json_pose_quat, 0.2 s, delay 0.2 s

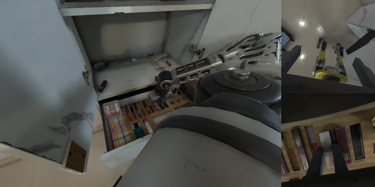R 265 -413 850, 17 -8 -98, -46 -89 0, 19. L 385 165 1270, 0 -2 -100, 9 -100 2, 110. Base. Head -50 45. Camera 92 -62 1315, 45 -54 -71, -77 -64 0
{"right": {"position": [0.265, -0.413, 0.850], "rotation": [0.019, 0.968, -0.235, 0.090], "gripper": 0.019}, "left": {"position": [0.385, 0.165, 1.270], "rotation": [0.010, 0.999, 0.043, -0.001], "gripper": 0.110}, "base": [0.000, 0.000, 0.000], "head": [-0.874, 0.785]}

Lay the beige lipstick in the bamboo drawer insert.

{"right": {"position": [0.264, -0.414, 0.842], "rotation": [0.020, 0.968, -0.235, 0.086], "gripper": 0.034}, "head": [-0.872, 0.785]}
